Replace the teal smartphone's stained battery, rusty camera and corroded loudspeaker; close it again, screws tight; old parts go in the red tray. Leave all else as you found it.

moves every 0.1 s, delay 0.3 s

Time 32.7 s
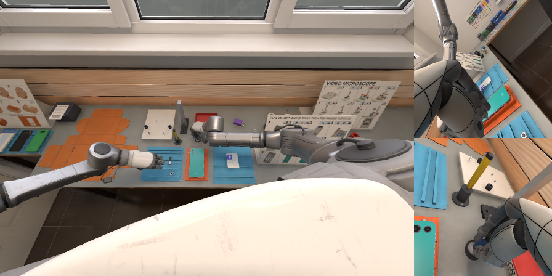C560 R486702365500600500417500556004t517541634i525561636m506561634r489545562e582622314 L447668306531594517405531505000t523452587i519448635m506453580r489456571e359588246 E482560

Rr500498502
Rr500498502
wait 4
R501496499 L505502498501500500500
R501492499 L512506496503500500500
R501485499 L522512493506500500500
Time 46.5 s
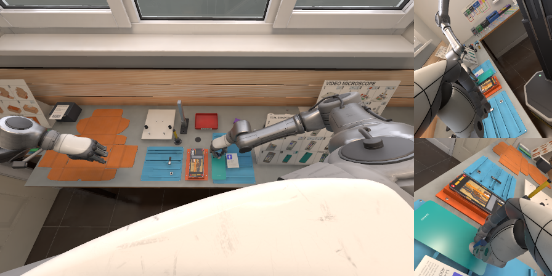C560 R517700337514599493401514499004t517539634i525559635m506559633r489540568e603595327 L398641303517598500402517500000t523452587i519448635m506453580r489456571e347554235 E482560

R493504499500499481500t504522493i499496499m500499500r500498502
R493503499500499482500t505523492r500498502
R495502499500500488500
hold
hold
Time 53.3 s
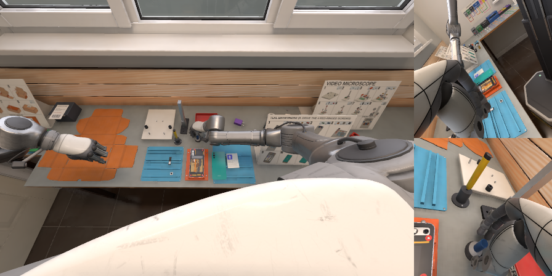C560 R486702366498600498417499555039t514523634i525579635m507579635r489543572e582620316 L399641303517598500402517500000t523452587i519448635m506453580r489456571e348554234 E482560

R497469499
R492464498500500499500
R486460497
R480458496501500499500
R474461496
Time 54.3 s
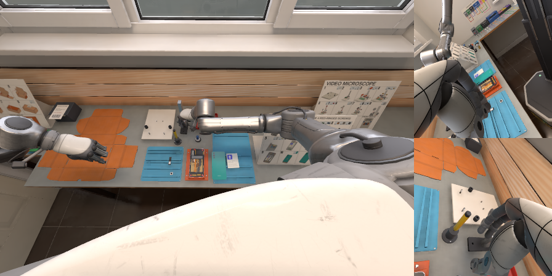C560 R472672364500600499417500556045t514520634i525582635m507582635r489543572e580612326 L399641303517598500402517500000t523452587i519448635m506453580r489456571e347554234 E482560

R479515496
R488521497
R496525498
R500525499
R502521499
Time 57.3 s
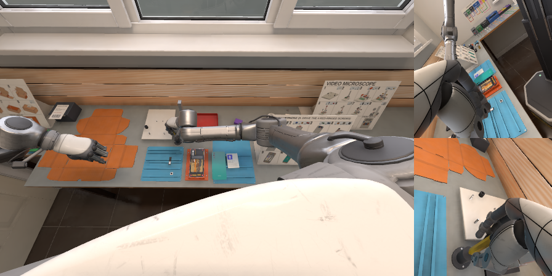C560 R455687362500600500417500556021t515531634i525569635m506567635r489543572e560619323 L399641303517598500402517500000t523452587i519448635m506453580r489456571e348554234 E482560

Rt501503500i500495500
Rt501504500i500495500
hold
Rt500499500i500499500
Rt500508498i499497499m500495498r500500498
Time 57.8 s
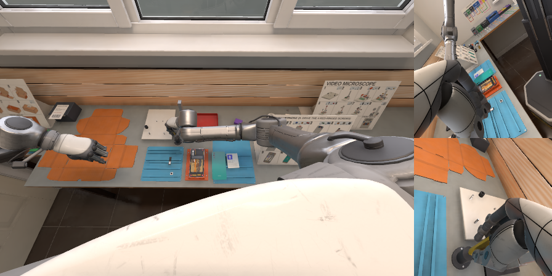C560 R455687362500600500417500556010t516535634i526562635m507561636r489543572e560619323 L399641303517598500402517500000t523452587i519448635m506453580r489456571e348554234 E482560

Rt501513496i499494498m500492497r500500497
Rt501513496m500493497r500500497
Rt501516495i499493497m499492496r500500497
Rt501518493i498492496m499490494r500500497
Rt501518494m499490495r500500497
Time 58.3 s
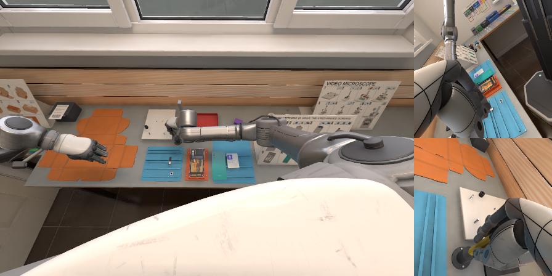C560 R455687362500600500417500556005t516538634i526559635m507559635r489543569e560619323 L399641303517598500402517500000t523452587i519448635m506453580r489456571e348554234 E482560

Rt501519493i498491497m500489495r500500497
Rt501519493r500501497
Rt501519493r500501497
Rt501518494r500501497
Rt503517495i498492497r500498503
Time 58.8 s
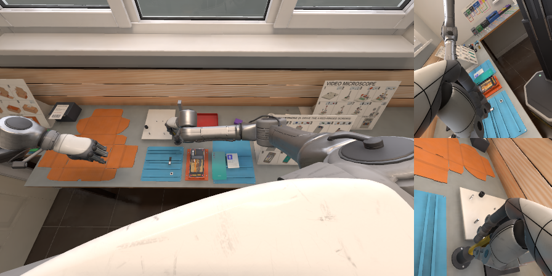C560 R455687362500600500417500556004t517538633i526559635m507559635r489544564e560619323 L399641303517598500402517500000t523452587i519448635m506453580r489456571e348554234 E482560

Rt503517494r500498503
Rr500498503
Rr500497503
hold
Rr500497503
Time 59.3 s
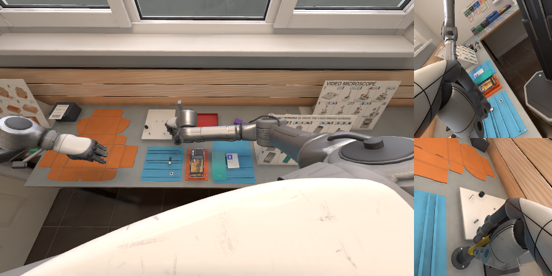C560 R455687362500600500417500556005t517538634i526558635m508559635r489542565e560619323 L399641303517598500402517500000t523452587i519448635m506453580r489456571e348554234 E482560

Rr500498503
hold
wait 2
R501497499
R501494499
R501489500
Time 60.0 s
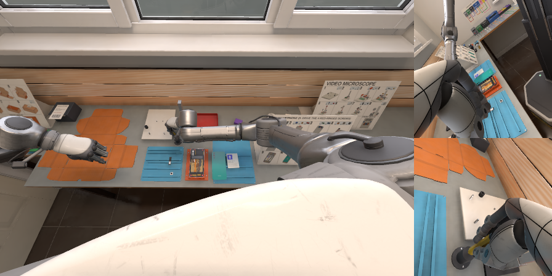C560 R455687362500600500417500556004t517538634i526558635m508559635r489538570e560619323 L399641303517598500402517500000t523452587i519448635m506453580r489456571e348554234 E482560

R501486499e501492508
R501482499
R501479499
R501480499
R501483499
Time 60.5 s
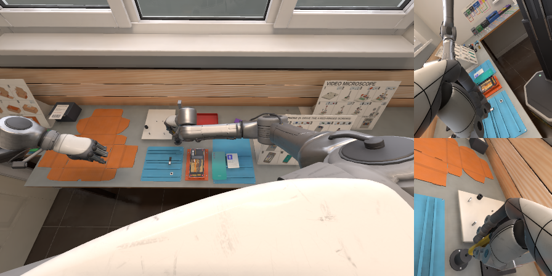C560 R455681362500600500417500556004t517538634i526558635m508559635r489538570e561617325 L399641303517598500402517500000t523452587i519448635m506453580r489456571e348554234 E482560

R501488500
R501492500
hold
hold
hold
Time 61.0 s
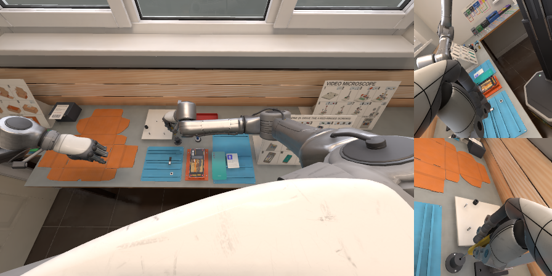C560 R455674362500600500417500556004t517538634i526558635m508559635r489538570e562614327 L399641303517598500402517500000t523452587i519448635m506453580r489456571e348554234 E482560

R501498499e497506495
Re493519482
Re489528471
Re485530467
Re481528465
Re478526464
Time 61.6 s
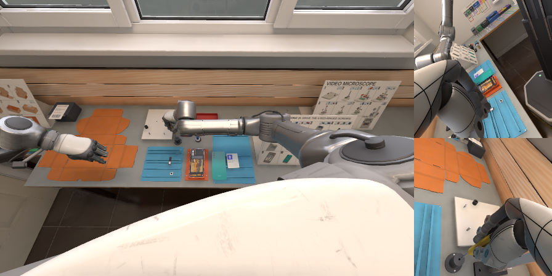C560 R455673362500600500417500556004t517538634i526558635m508559635r489538570e562617324 L399641302517598500402517500000t523452587i519448635m506453580r489456571e348554234 E482560

Re479519470
hold
hold
hold
hold
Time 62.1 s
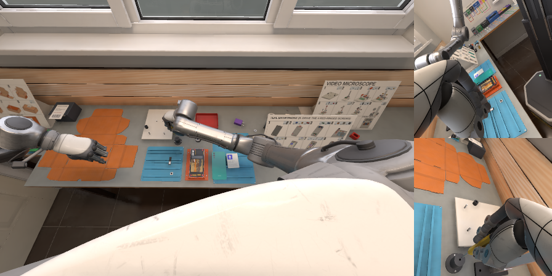C560 R455674362500600499417500556004t517538634i526558635m508559635r489538570e554631307 L399641303517598500402517500000t523452587i519448635m506453580r489456571e348554234 E482560

R502499499
R505499497501503500500
R510499494501506500500
R517499489501510500500
R524499485501513500500
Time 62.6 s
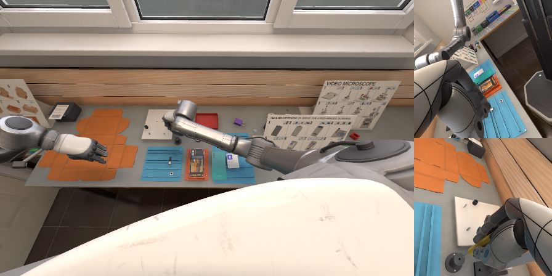C560 R455674362500600500417500556004t517538634i526558635m508559635r489538570e553632305 L399641303517598500402517500000t523452587i519448635m506453580r489456571e348554234 E482560

R527500483501516500500
R528500482501517499500
R529500482501518499500e514509477
R529500482501518499500e517506481
R529500483501517499500
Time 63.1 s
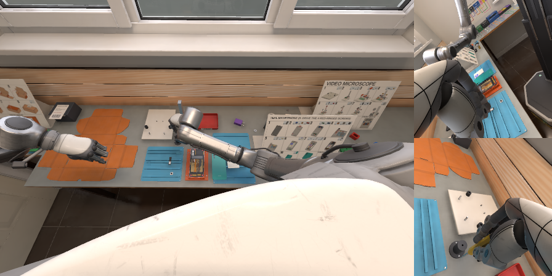C560 R464674356500600501429499571004t517538634i526558635m508559635r489538570e558638295 L399641303517598500402517500000t523452587i519448635m506453580r489456571e348554234 E482560

R528501483501516499500
R522502486501513499500
R516504490501510499500
R508506495
R504508498500502500500
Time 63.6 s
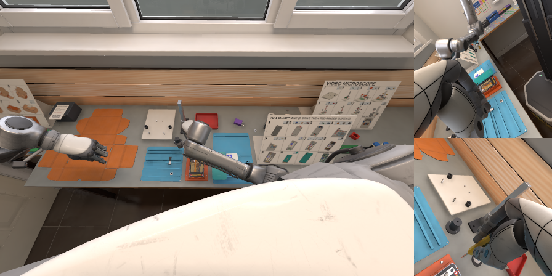C560 R480674347501600503456498590004t517538634i526558635m508559635r489538570e565643278 L399641303517598500402517500000t523452587i519448635m506453580r489456571e348554235 E482560

R501506499
R501504499
hold
hold
hold
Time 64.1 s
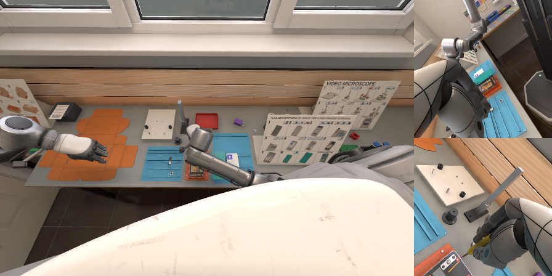C560 R483677345502600504463497593004t517538634i526558635m508559635r489538570e566643275 L399641303517598500402517500000t523452587i519448635m506453580r489456571e348554235 E482560

R501499499
R501499498
R501501498
R501503498
R501505499
R502504499
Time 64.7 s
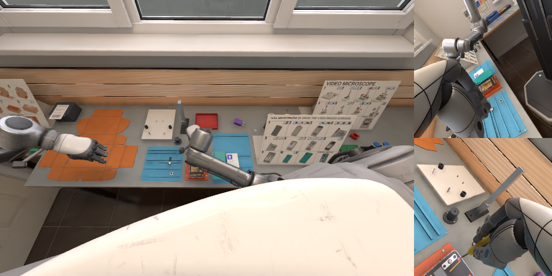C560 R482677345502600504463497593004t517538634i526558635m508559635r489538570e566643275 L399641303517598500402517500000t523452587i519448635m506453580r489456571e348554235 E482560

R502502500
hold
hold
hold
R501501499
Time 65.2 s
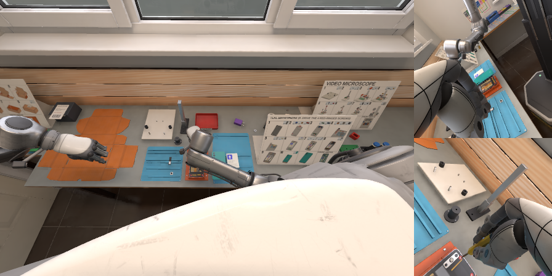C560 R483679345502600504463497593004t517538634i526558635m508559635r489538570e566643274 L399641303517598500402517500000t523452587i519448635m506453580r489456571e348554235 E482560

R501502499
R501503499
hold
hold
hold
hold
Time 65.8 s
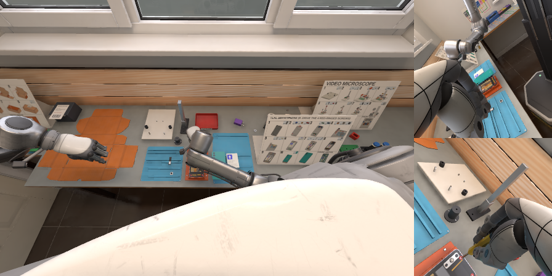C560 R482680345502600504463497593004t517538634i526558635m508559635r489538570e566644274 L399641303517598500402517500000t523452587i519448635m506453580r489456571e348554235 E482560

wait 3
R501501499499494500500
R502501499499483500500
R502501500500469500500
R502501500500456500500
R502501500499447501500
R503501500499444501500
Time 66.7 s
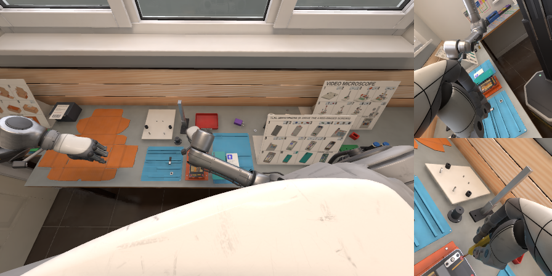C560 R482680345501600504448498585004t517538634i526558635m508559635r489538570e573641281 L399641303518598500402518500000t523452587i519448635m506453580r489456571e348554235 E482560

R503501500499446501500
R503501500498448501500
R504501500498451500500
R504501501498456500500
R503500501498458499500
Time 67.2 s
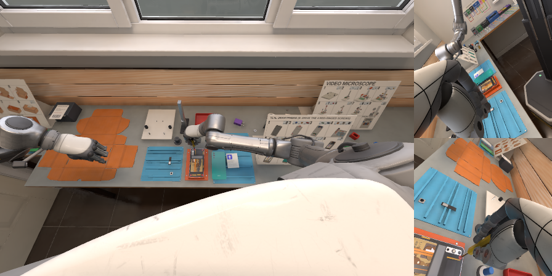C560 R481680345498600505400498509004t517538634i526558635m508559635r489538570e589616317 L399641303517598500402517500000t523452587i519448635m506453580r489456571e347554235 E482560

R503500500498457499500
R502500500498453499500
R501501499499448499500
R501500499499445499500
R501500499500444498500
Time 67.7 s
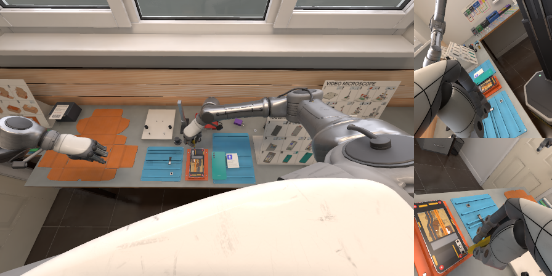C560 R482680345497600502424499435004t517538634i526558635m508559635r489538570e575596339 L399641303517598500402517500000t523452587i519448635m506453580r489456571e348554234 E482560

R501501499501444498500
R501501499501444498500
R501501500501444498500
R501501500502444499500
R502501500502444499500
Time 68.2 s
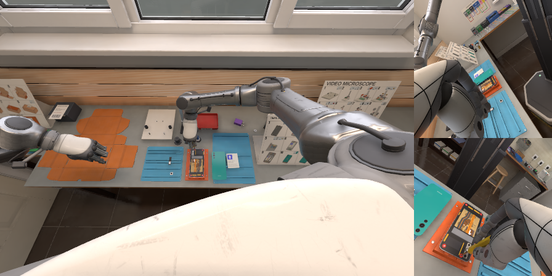C560 R483680345497600500512500401004t517538634i526558635m508559635r489538570e548593343 L399641303517598500402517500000t523452587i519448635m506453580r489456571e348554234 E482560

R502501500502444499500
R501500500502450499500
R501501500501461500500
R501501500501475500500
R501501500501488500500
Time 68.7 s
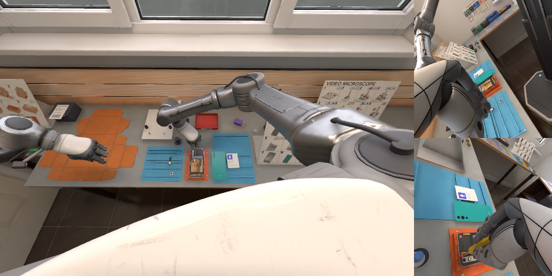C560 R483680345498600499590501456005t516538634i526558635m508559635r489538570e534589343 L399641303517598500402517500000t523452587i519448635m506453580r489456571e348554234 E482560

hold
R501501499
hold
R501499499
R501497499
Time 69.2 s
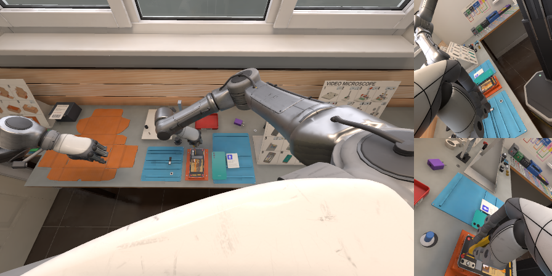C560 R483680345499600499599501486005t516538634i526558635m508559635r489538570e533588343 L399641303517598500402517500000t523452587i519448635m506453580r489456571e348554234 E482560

R501496500500504500500
R501493500500511500500
R501493499501524500500
R501495499501538500500
R502498499501548500500
R502499500501552500500
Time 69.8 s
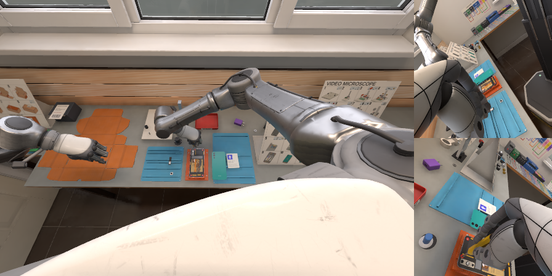C560 R483679345499600499598501479004t517538634i526558635m508559635r489538570e533588343 L399641303517598500402517500000t523452587i519448635m506453580r489456571e348554234 E482560

R502499500500554500500e524508500
R502499499500555500500
R501499499500555500500
R502500499500555500500
R502499500500555501500e548509494
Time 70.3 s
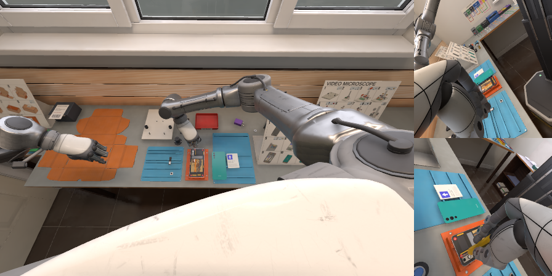C560 R483678345500600502541502409004t517538634i526558635m508559635r489538570e546593343 L399641302517598500402517500000t523452587i519448635m506453580r489456571e348554234 E482560

R502499500501555501500
R502499500501555501500
R502500500500555501500
R502500499500556502500
R501499499501555502500
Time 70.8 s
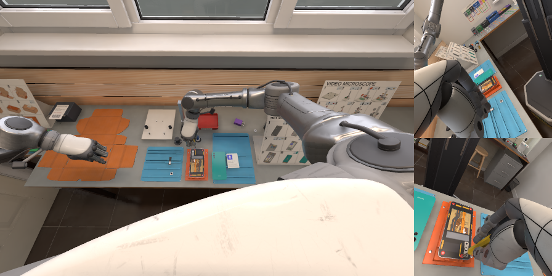C560 R483678345504600501446503416004t517538634i526558635m508559635r489538570e571598339 L399641302517598500402517500000t523452587i519448635m506453580r489456571e348554234 E482560

R501499498501555502500e531541454
R500499498502555502500
R500499498502555501500
R500499499502555501500
R501500499502554500500
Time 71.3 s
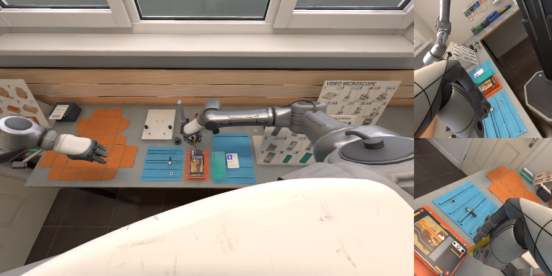C560 R483678345503600497400503500004t517538634i526558635m508559635r489538570e589614319 L399641302517598500402517499000t523452587i519448635m506453580r489456571e347554234 E482560

R501500499502553499500
R501499499502544499500
R501499499502531499500
R501499499502518499500
R501500499502508499500
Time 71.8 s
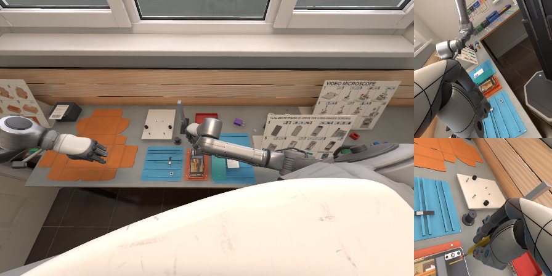C560 R483678345499600495442503582004t517538634i526558635m508559635r489538570e576638288 L399641303517598500402517500000t523452587i519448635m506453580r489456571e347554235 E482560

hold
hold
hold
R501498501
R502498503
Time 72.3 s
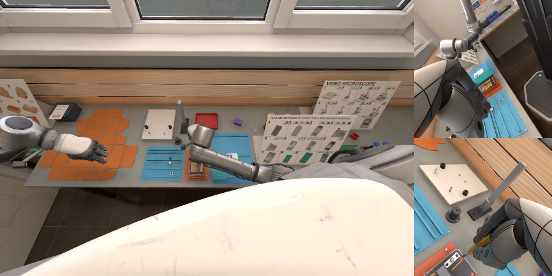C560 R483678345499600497463502593004t517538634i526558635m508559635r489538570e571641283 L399641303517598500402517500000t523452587i519448635m506453580r489456571e348554235 E482560

hold
hold
R501499500
hold
R501499499
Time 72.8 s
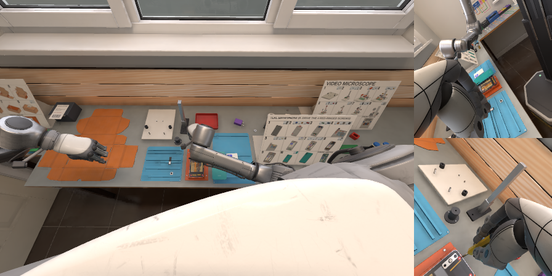C560 R483678346499600498462502593004t517538634i526558635m508559635r489538570e571640284 L399641303517598500402517500000t523452587i519448635m506453580r489456571e348554235 E482560

R500499496504500499500
R499499493507500498500
R499501494
R501502497
R502503499
R502503500
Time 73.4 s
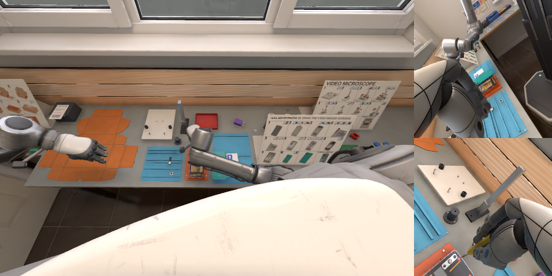C560 R482677345501600504462497593004t517538634i526558635m508559635r489538570e571641282 L399641303517598500402517500000t523452587i519448635m506453580r489456571e348554235 E482560

hold
hold
hold
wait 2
R500500499
hold
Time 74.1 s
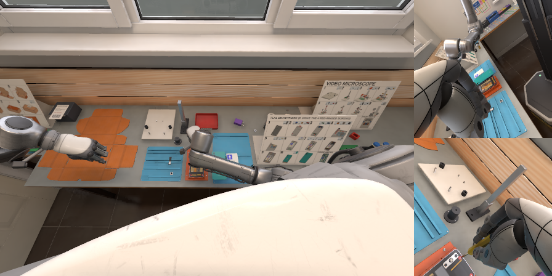C560 R483679345501600504462497593004t517538634i526558635m508559635r489538570e571641281 L399641303517598500402517500000t523452587i519448635m506453580r489456571e348554235 E482560

R501501500501500500500
hold
hold
hold
R501500499
R501501498
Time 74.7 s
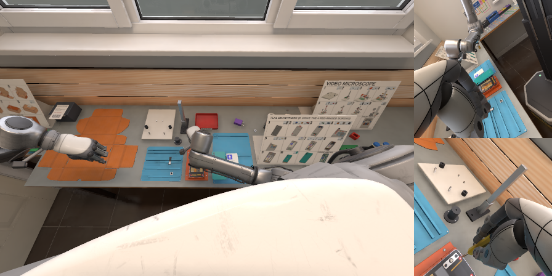C560 R482679345501600505462496593004t517538634i526558635m508559635r489538570e571641281 L399641303517598500402517500000t523452587i519448635m506453580r489456571e348554235 E482560

R501502498
R502504499
R502504500
hold
R501502500499495500500
R501502500499484500500
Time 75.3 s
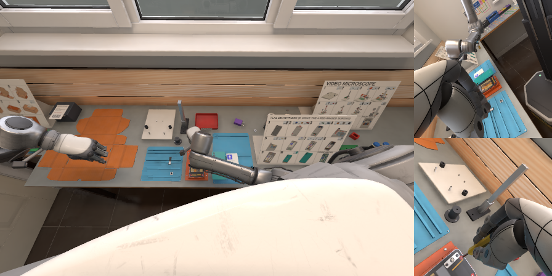C560 R482680345501600505462496593004t517538634i526558635m508559635r489538570e571641281 L399641303517598500402517500000t523452587i519448635m506453580r489456571e348554235 E482560

R502502500500471500500
R503502499500458500500
R503502499499450501500
R503501499499447501500
R503501500499448501500
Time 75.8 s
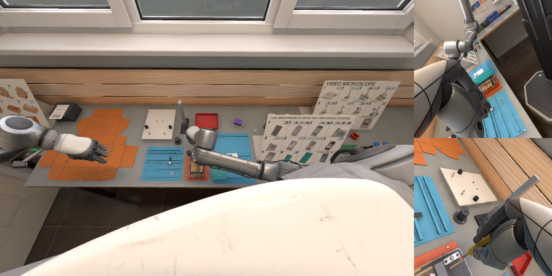C560 R482680345500600505430496572004t517538634i526558635m508559635r489538570e582635292 L399641303517598500402517500000t523452587i519448635m506453580r489456571e348554235 E482560

R503501500498450500500
R503501501498455500500
R504501502498460500500
R503500501498464500500
R503500501498467500500
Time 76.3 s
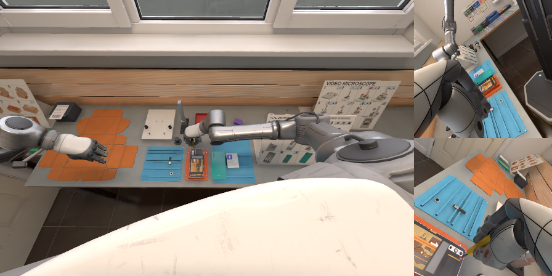C560 R482680344497600504401497490004t517538634i526558635m508559635r489538570e590605328 L399641303517598500402517500000t523452587i519448635m506453580r489456571e347554235 E482560

R502500499498465499500
R502500499499461499500
R501501499499455499500
R500500499499451498500
R500500498500448498500
